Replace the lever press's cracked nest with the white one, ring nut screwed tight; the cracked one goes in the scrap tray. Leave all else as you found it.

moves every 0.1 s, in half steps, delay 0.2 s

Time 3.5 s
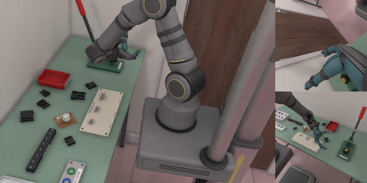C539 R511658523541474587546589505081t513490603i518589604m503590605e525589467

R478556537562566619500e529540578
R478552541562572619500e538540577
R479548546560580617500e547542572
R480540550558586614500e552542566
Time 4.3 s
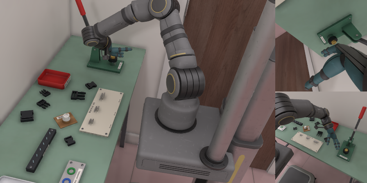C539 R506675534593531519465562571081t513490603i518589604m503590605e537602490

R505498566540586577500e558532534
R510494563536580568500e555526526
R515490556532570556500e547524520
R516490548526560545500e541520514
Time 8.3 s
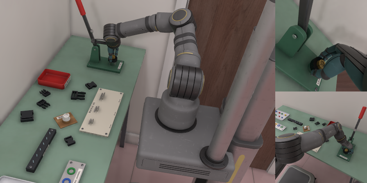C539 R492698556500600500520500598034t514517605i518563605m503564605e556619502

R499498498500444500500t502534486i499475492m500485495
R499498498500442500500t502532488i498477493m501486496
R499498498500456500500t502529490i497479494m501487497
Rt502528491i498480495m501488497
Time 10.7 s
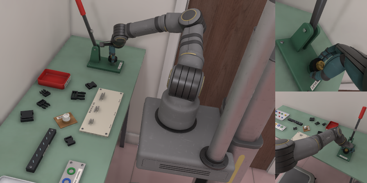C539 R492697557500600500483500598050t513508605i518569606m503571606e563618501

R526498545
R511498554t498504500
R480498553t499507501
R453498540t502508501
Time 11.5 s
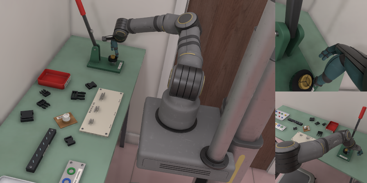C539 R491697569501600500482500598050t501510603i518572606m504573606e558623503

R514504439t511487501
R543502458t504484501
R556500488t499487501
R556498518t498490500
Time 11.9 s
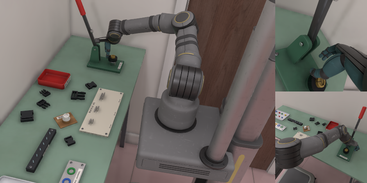C539 R486697561500600500482500598045t520515604i518572606m504573606e559621502

R537498542t494496500
R512498556t492501500
R482498556t491507501e472530513
R454498545t496512501e456532515
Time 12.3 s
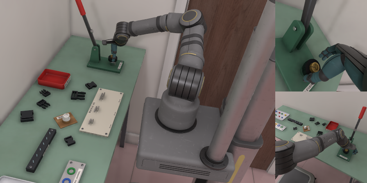C539 R495697562500600499482501598066t520494604i518572606m504573606e565619501

R437498512t504513501e454524512
R436498481t510512501
R453500450t516506501
R476502435t517497501
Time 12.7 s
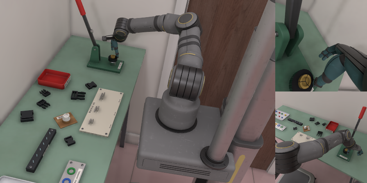C539 R491696569501600500482501598052t499508603i518572606m504573606e559623503

R513504438t514488502
R542502456t507483502
R558502487t500483501
R556500518t498487500e540496493
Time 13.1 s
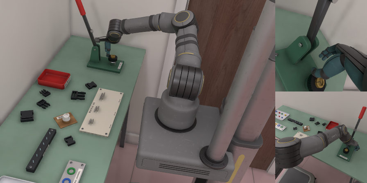C539 R487696560500600500482500598044t521516604i518572606m504573606e560619502

R538498544t493493500e521514502
R513498558t492499500e499524508
R483498558t491505501
R456498545t494512501
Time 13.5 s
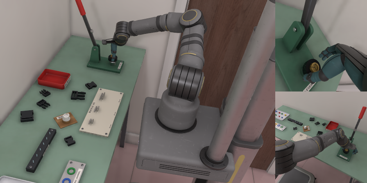C539 R495696562500600499482501598066t521494604i518572606m504573606e565619501

R437498512t503513501
R434500479t509512501
R451500452t516508501
R473500435501502502500
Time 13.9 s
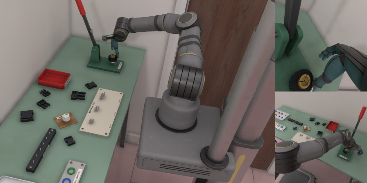C539 R491696569501600499482501598054t498506602i518572606m504573606e559622503

R510502437t516488502e527476490
R541504454t509481502
R559502488t502481502
R558500517t499485501
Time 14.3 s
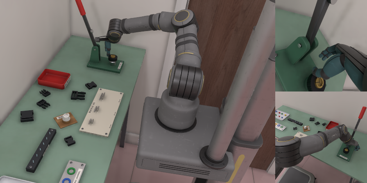C539 R487695560500600500482500598042t521518603i518572606m504573606e560619501

R540498543t497490500
R515500556t495498500
R482500556t492504501
R458498547t493512502e456530515
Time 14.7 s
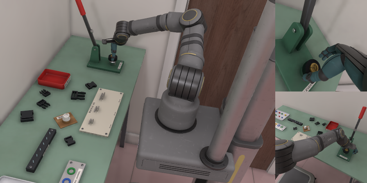C539 R495696562500600500483500598067t525493603i518572606m504573606e565618501

R437500520t497518502e454524512
R432500483t507517501e460512507
R450500453t515515502
R472502436t519508502
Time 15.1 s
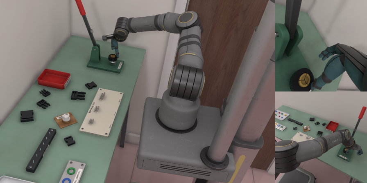C539 R491695569501600500482500598060t496500602i518572606m504573606e559622503

R505504436t520494503
R536506448t516484503i500499500m500498500
R543504460t508478503m500499500
R534506469t495491503i500498500m500497500
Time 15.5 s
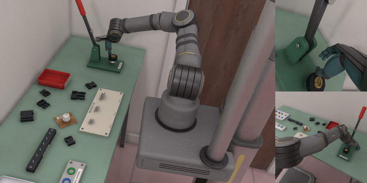C539 R487695561500600500482500598034t519527601i518572606m504573606e560618501

R513502478t490498501i500493500m500495500
Rt491501501i500491500m500495500
Ri500496500m500495500
Ri500496500m500494500
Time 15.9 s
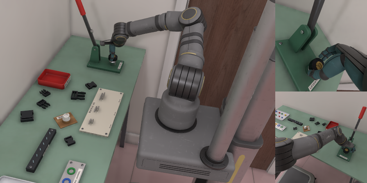C539 R492696556500600500483500598044t517512604i518568606m504569606e564615500

Rt499511499i499493499m500497499
Rt501526494i499483496m500493498
Rt503534489i499478494m500490497
R500500500500496500500t502528491i499480494m500491497
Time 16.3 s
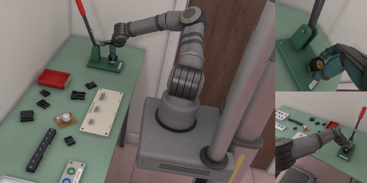C539 R492696556500600500483500598038t513514605i518564606m504565605e564615500

R500498500500476500500t502526492i499481495m500489497e522506499
R500498500500456500500t502521494i499483496m500491498
R500492500500444500500t501517496i500486497m501494499
R500488500500446500500t501513497i500489498m501496499
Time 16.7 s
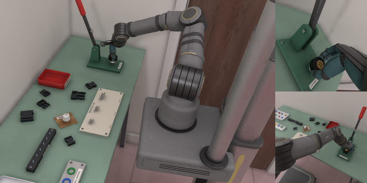C539 R492696556500600500480500598035t513516604i518563605m503564605e564616500

R500488500500462500500t500510499i500492499
Rt500508499i499493499m500497499
hold
Rt501512498i499492498
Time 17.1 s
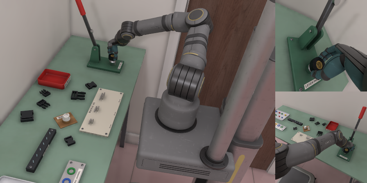C539 R492694556500600500451500587037t513514605i518563605m504564605e570616499

Rt501515497i500490498m500496499
Rt501517497i500489498m500495499
R499492498t501519496i499488498m500494499
R499478498
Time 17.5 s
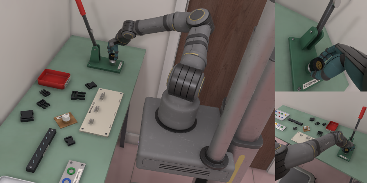C539 R492694556500600500450500587037t513514604i518563605m503564605e570616499

R497468480500496500500e513482488
R496462445500488500500t501517497m501495499e523470478
R494480409500486500500t501516497i500489498e528466474
R495506386500488500500t501515497e523470478
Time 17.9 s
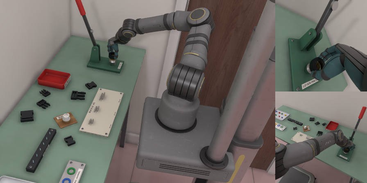C539 R492691554500600500449500586036t513515604i517563605m503563605e572614497

R495538386500490500500i500490498e514488489
R497564402500488500500t501514498m500496499
R497574430500482500500
R497576460499478498500t501513498
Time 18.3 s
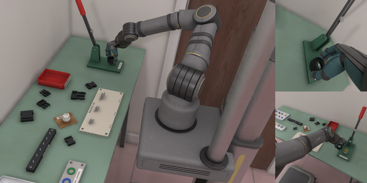C539 R492691540500600500444500583036t513514604i518563605m504564605e575610494

R498564481497478500500i499491498
R497544492
R499526498t501507499i500496499m500498499
Rt500501500i501500500m501500500
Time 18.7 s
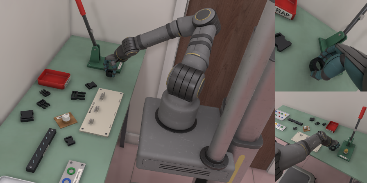C539 R491703531500600500436500576037t513514605i518563605m503564605e575615497

Rt500499500i500501500m500501500
Rt500498500i500501500m500502500
Rt500498500i500502500m500502500
Rt500497500i500503500m500503500
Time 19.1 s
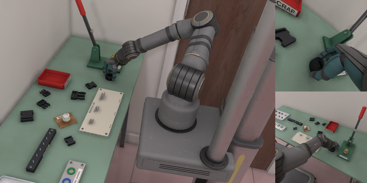C539 R491706530500600499433500574040t513512605i518564605m503565605e575617498

Rt500495500i500506500m500505500
Rt500497500
Ri499503500
hold
R499492498
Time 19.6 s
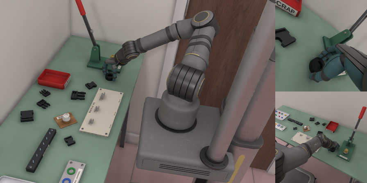C539 R491706531500600499433500574050t513508605i518571605m503570605e575617498

R499482498
R499466498
R498450501
R498446501
R497450500
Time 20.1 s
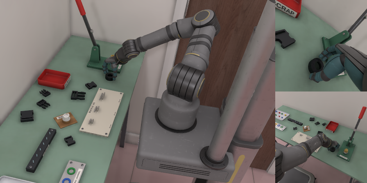C539 R491703530500600500433500574050t513508605i518571605m503571605e575613496

R499466498
hold
hold
hold
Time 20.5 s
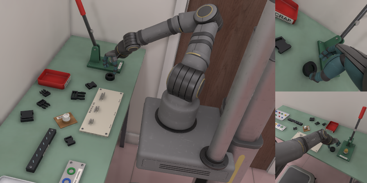C539 R491696530500600500433500574050t513508605i518571605m503571605e575608493

R498498501
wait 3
Rt500498500i500503500m500496499
Rt500492501i498509501m500484491
Rt500486500i496514500m501469473
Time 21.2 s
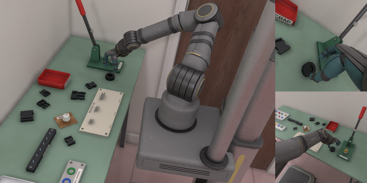C539 R491695531500600499433500574050t513508605i518571605m503570605e575608493

Rt500485498i496514498m502472466
Rt500489498m502484469
hold
hold
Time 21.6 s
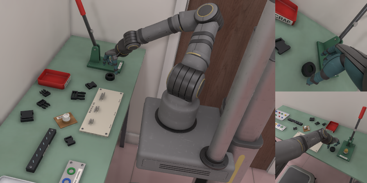C539 R491695531500600499433500574056t512494604i514586605m505539575e575608493

Rm500500497
hold
hold
hold
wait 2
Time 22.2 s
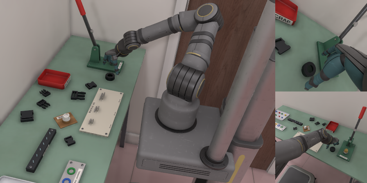C539 R491695530500600499433500574060t512489603i513586605m505537563e575608493

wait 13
R500496507498512504500t500509501i499495500e508508501
R504490515494524509500t500515501i499489500
R505486524489540516500t500515501i500489500
R508482527487548520500t500512500i500493499
R507484530487554522500t500506500i500493499
R508484531490556523500t500505500i500496500
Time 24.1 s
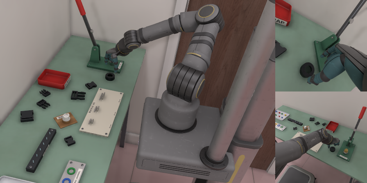C539 R492694533494600496444500583039t513504605i513574606m505537563e577610493

R508486531491556524500t500504500i500497500e515518504
R510486533494556525500t501515498i501487499m500500498e516522505
R510490533495556526500t500502500i500497500m500500499
R510490533498556527500t500497500i500502500
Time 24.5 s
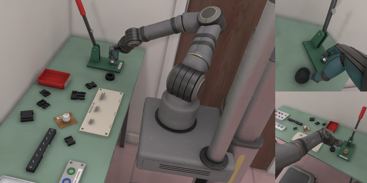C539 R493691538480598494472500596030t513511604i513569605m505537563e579612493

R507494532499556526500m500500501
R510496533502556526500
R508498534505556526500
R508500534505556526500
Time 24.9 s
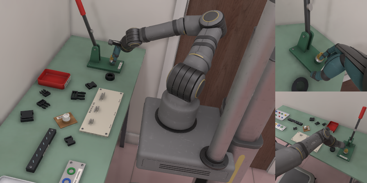C539 R494690543465594501503500600029t513511604i513568605m505537562e581616495

R508504534506556525500
R507506532508554524500e489540518
R506506528510546520500
R504504522509536516500
